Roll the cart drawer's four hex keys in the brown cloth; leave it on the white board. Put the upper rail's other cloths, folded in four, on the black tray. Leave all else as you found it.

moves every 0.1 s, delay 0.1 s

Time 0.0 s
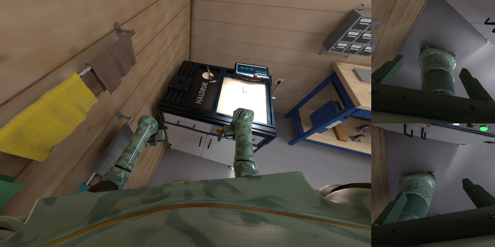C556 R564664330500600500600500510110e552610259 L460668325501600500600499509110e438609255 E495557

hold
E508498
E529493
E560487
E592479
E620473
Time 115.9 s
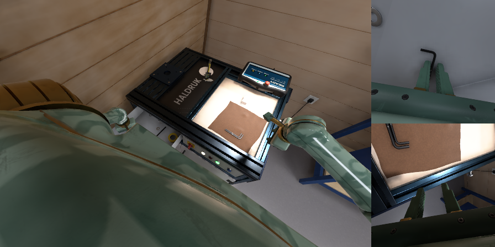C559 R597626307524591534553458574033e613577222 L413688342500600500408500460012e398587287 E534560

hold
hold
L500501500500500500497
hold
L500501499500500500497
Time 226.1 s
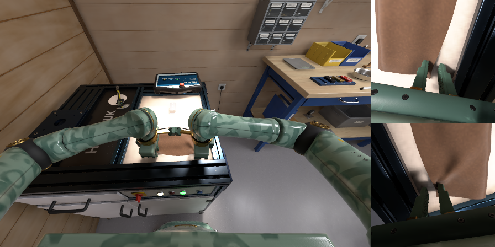C548 R514619313501600507503492600020e586569298 L470618314500600508497508400020e401573288 E500549

R500500499 L500500499
hold
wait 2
R500495500498500500504 L500495500498500500504
R499490500496500500509 L501490500496500500508
R499488500495500500500 L502488500495500500500
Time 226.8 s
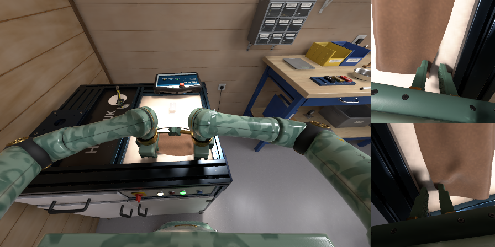C548 R514618312501600505503495600024e586568298 L470617314500600506497506400024e401572289 E500549

R499488501496500501508 L501488500496500500509
R497492507498500501500e496499502 L501492506497500499500
R495497514499500501508 L502497513499500499508
R493499517 L503499516500500499500e507504502
R493498518500500501509 L503498517500500499508
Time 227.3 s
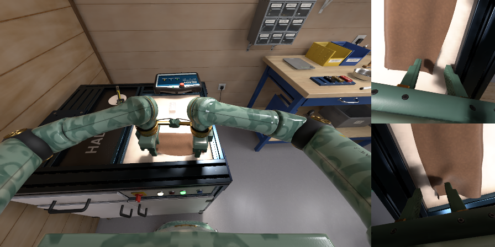C548 R513613315499600499503501600045e584565300 L471613317501600500497500400045e403568292 E500549

R494498517501500502500 L503498516500500498500
R494498517501500502508 L503498516501500498509
R494498517 L503499516
R494498517501500501508 L502498516500500499508
R494498517501500502500 L502498516500500498500
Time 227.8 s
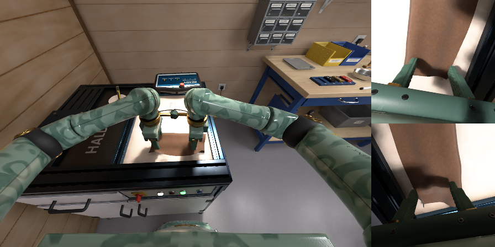C548 R509613325497600499503501600062e579565301 L473612326503600500497500400062e406569294 E500549

R494498515500500502500 L502498515
R496499509 L502499509
R499499503
hold
hold
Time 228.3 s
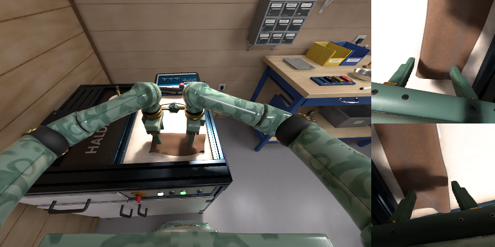C548 R507612331495600499503501600070e575565302 L474612332505600500497500400070e409569295 E500549

hold
hold
R498504500 L501503500
R497507500 L502507500
R496508501 L503509501
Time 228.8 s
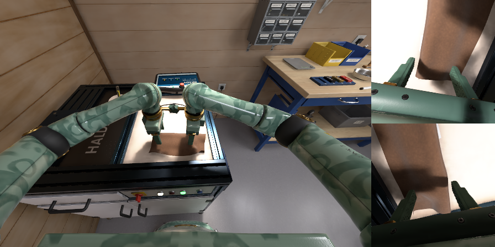C548 R506613332495600499503501600070e575566302 L474613332505600500497500400070e409569295 E500549

R496509501 L503509501
R497509500 L502508500
R498508499 L501507499
R499507499 L501507499e502509496
R499507500 L501507499
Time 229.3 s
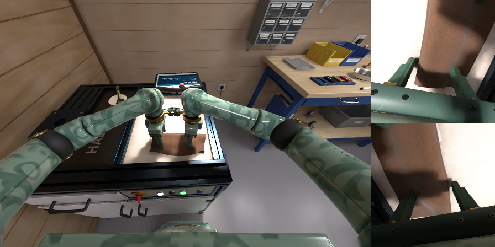C548 R505618332495600499503501600070e573569301 L475618332505600500497500400070e411572294 E500549

L500505500
R500501500
hold
hold
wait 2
R500499500500500500497 L500499500500500500497
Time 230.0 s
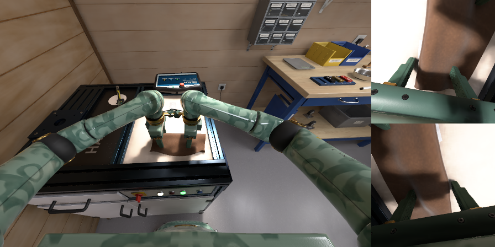C548 R505620332495600499503501600070e573570301 L475620332505600500497500400070e412574293 E500549

hold
R500499500501500500497 L500499500500500500497
R500500501 L500500501
R500500501500500500497 L500500501500500500497
hold
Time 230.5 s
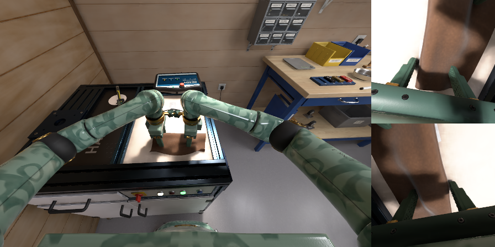C548 R505620333495600500503500600060e573570301 L475619333505600500497500400062e412574294 E500549

R500499500500500500497 L500499500500500500497
hold
R500500500500500500497 L500500500500500500497
hold
R500499499500500500497 L500499499500500500497
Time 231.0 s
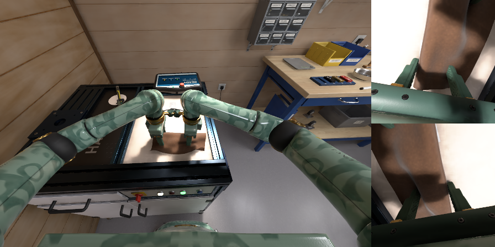C548 R505620333495600500503500600054e572570301 L475619333505600500497500400056e412574294 E500549

R500499499 L500499499
R500500500500500500497 L500500500501500500497
R500500500
L500500499500500500497
hold
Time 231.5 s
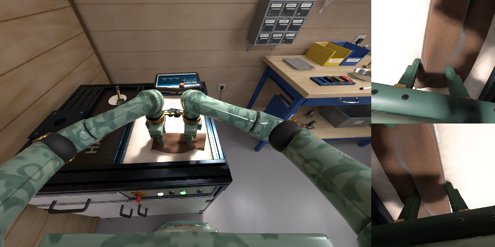C548 R505620333495600500503501600049e572570301 L475619333505600500497500400050e412574294 E500549

hold
R500499499500500500497 L500499500500500500497
hold
R500500500500500500497
hold
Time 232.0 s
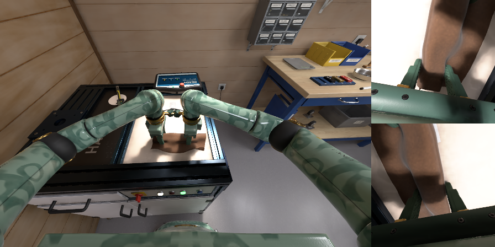C548 R505620333495600500503501600043e572570301 L475619333505600500497500400044e412574294 E500549

hold
R500499500500500500497 L500500499500500500497
hold
R500500500500500500497 L500500500500500500497
hold
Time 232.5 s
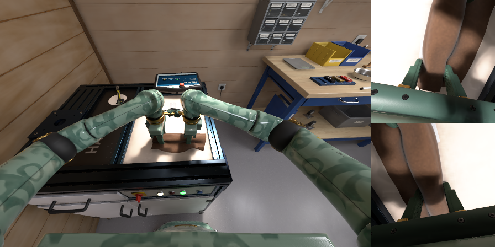C548 R505620333495600499503501600037e572570301 L475619333505600500497500400043e412574294 E500549

hold
hold
hold
hold
hold
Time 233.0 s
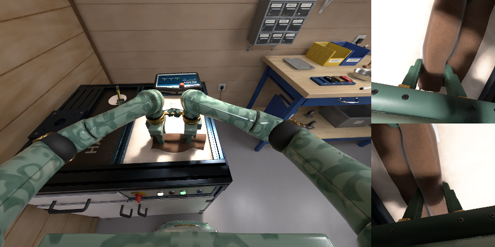C548 R505620333495600499503501600037e572570301 L475619333505600500497500400042e412574294 E500549

hold
hold
hold
hold
hold
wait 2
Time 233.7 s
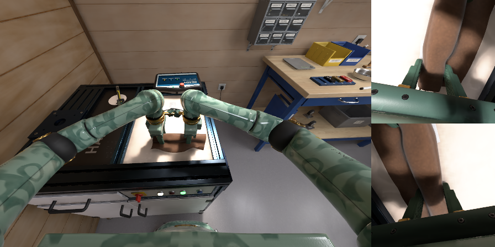C548 R505620333495600499503501600037e572570301 L475619333505600500497500400042e412574294 E500549

hold
hold
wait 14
R500499499500500500497
hold
R501500500501500500497
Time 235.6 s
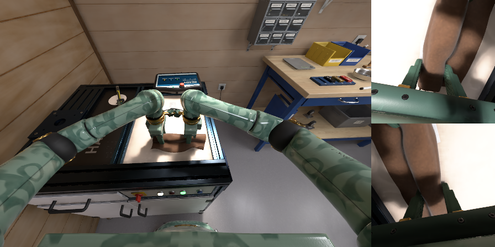C548 R505620333495600499503501600035e572570301 L475619333505600500497500400042e412574294 E500549

hold
hold
R500500500500500500497
hold
R500500500499501500497
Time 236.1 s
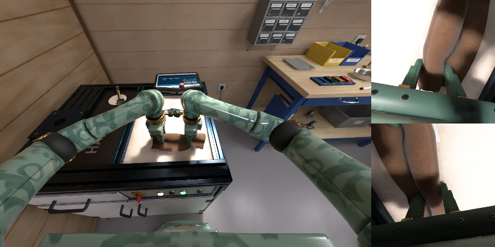C548 R505620333495600500503500600030e573570301 L475619333505600500498500400042e412574294 E500549

hold
hold
hold
hold
hold
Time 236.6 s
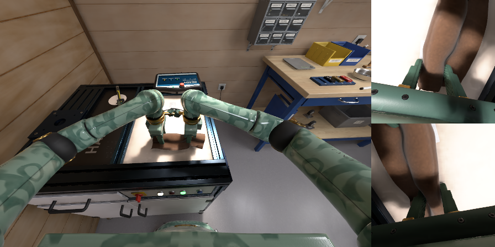C548 R505620333495600499503501600028e572570301 L475619333505600500497500400042e412574294 E500549

hold
hold
hold
R500499499500500500497
hold
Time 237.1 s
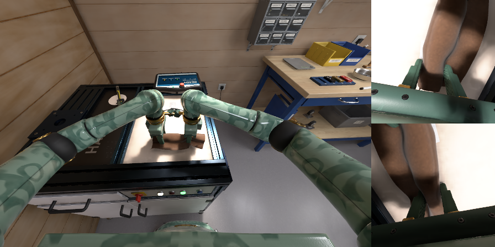C548 R505620333495600499503501600026e572570301 L475619333505600500497500400042e412574294 E500549

R500500500501500500497
hold
hold
R500500500500500500497
hold
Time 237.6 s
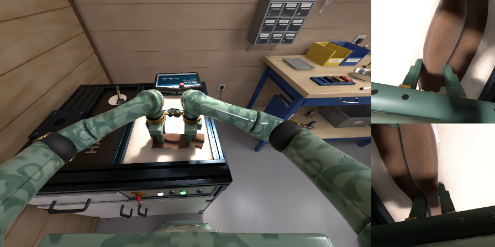C548 R505620333495600500503500600020e572570301 L475619333505600500498500400042e412574294 E500549

R500500499500500500497
hold
R501500500500500500497 L500500499500501500497
Re498503499
R500500500
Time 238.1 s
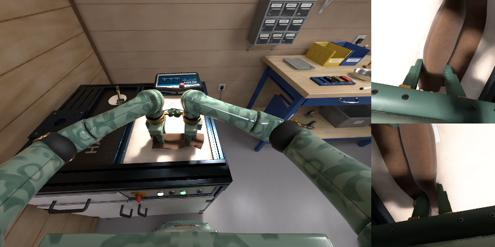C548 R505620333495600500503500600015e573570301 L475619333505600500497500400041e412574294 E500549

hold
hold
R500500500500500500497
hold
hold
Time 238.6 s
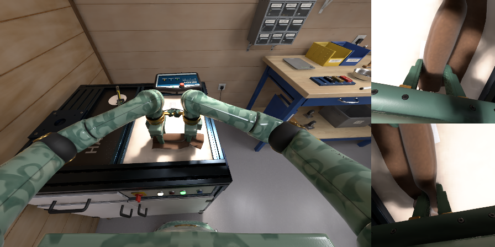C548 R505620333495600500503500600014e572571300 L475619333505600500497500400040e412574294 E500549

hold
hold
hold
R500495500500500500497 L500495500500500500497
R500490501 L500490501
R500488501500500500497 L500488501
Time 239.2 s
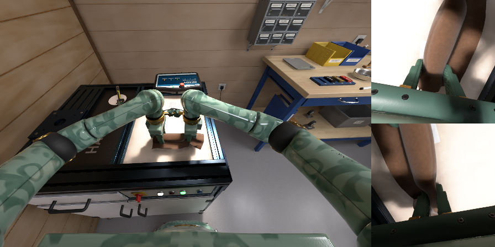C548 R505619333495600500503500600013e572570300 L475619333505600500498500400039e412574294 E500549

R501488502500500499497 L500488501
R501489504501500499497 L500488504501501500500
R500489507 L500488507
R500489509501501500497 L500488508501500500500
R500488509502500500500 L500489508502500500500
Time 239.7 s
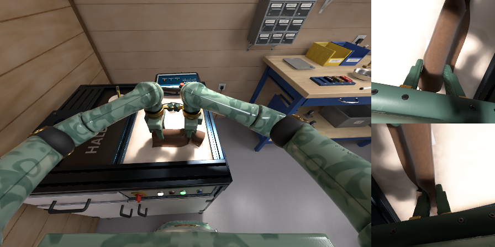C548 R505613335495600500503500600013e572566302 L475612336505600501497501400039e412570296 E500549

R500488509502500500500 L500489508
R500490508501500500497 L500490508
R500494505 L501494505501500500500
R500497501501500501500
L500499499
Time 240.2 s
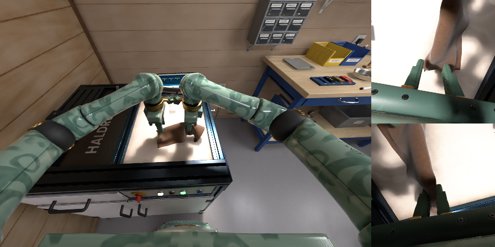C548 R505608340496600503503498600012e571562304 L475608340505600503498503400037e413566298 E500549

hold
hold
hold
hold
hold
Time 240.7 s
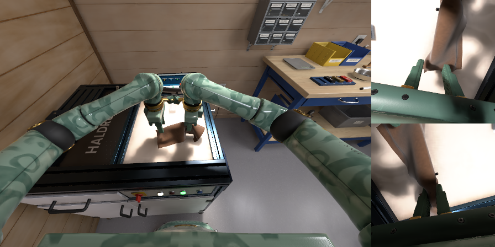C548 R505608339495600503503497600012e571563304 L475607340505600503498504400037e413566298 E500549

hold
hold
hold
hold
hold
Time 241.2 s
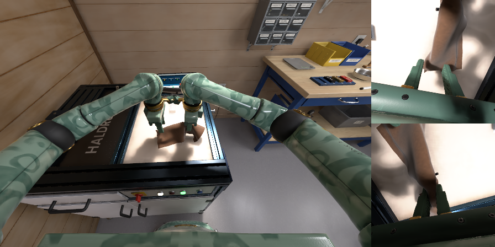C548 R505608339495600503503497600012e571563304 L475607340505600503498504400037e413566298 E500549

hold
hold
hold
hold
hold
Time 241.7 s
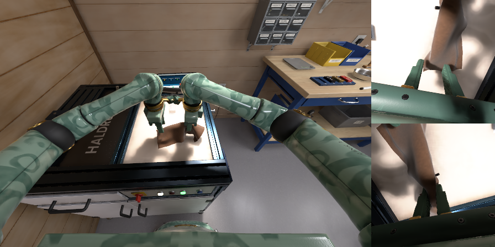C548 R505608339495600503503497600012e571563304 L475607340505600503498504400037e413566298 E500549

hold
hold
hold
hold
hold
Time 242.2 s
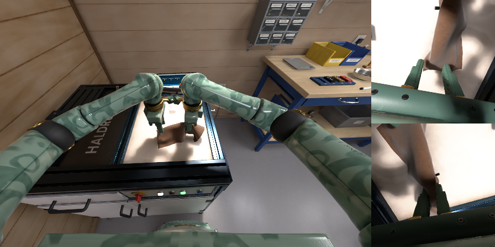C548 R505608339495600503503497600013e571563304 L475607340505600503498504400037e413566298 E500549

hold
hold
hold
R500502499499500500500 L501503497499500500514
R500504498498500500500 L501505495498500500529
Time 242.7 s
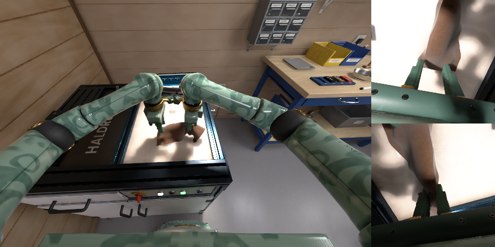C548 R505608339495600503503497600013e571563304 L475607340505600503498504400037e413566298 E500549

R500505498498500500497 L501506495498500500500
R500505498498500500500 L501507496498501500500
R500504498 L501509497
R500504497 L501510498
R500505497 L501511498
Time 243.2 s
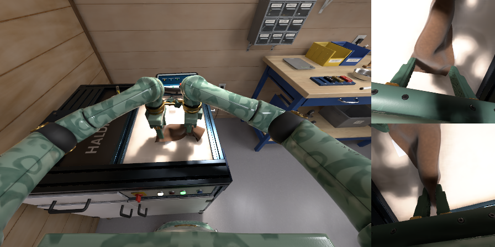C548 R505611339495600500503500600011e570564303 L476612338505600500497500400066e413568297 E500549

R500505497 L501511498
R500504497 L500512499
R500504498 L500511499
L501506499
R500500499
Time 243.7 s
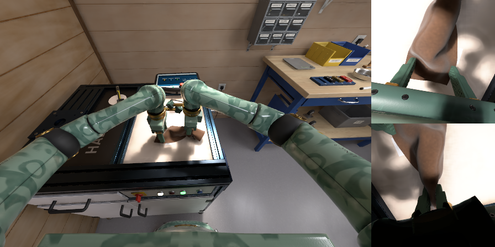C548 R505614337495600500503500600011e571566303 L476618337505600500497500400066e414572296 E500549

hold
hold
hold
hold
L500498500
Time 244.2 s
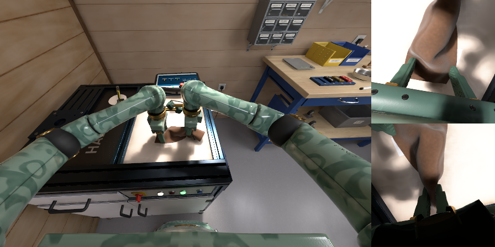C548 R505614337495600500503500600011e571566303 L476618337506600499497500400066e414572296 E500549

L500494501501500501503
L500491501
L500491501500500500504
L500493504
L501495507500499500505
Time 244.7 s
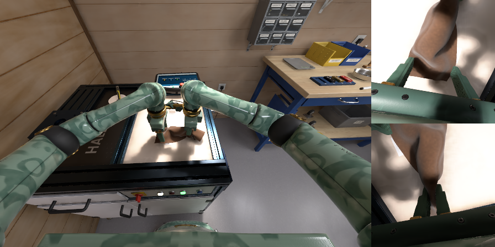C548 R505614337495600500503500600011e571566303 L476615338505600500497500400073e414570297 E500549

L501496508
L501496507
L501497504
hold
hold
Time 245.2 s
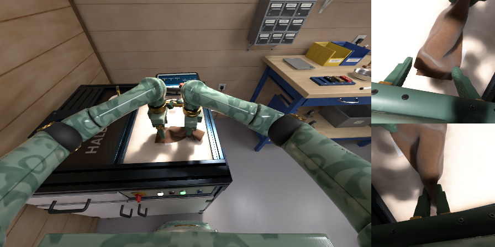C548 R505614337495600500503500600011e571566303 L477613341505600500498500400078e416568298 E500549

hold
L500504499
L499508500
L499509500
R500500500500500500497 L500508499500500500497
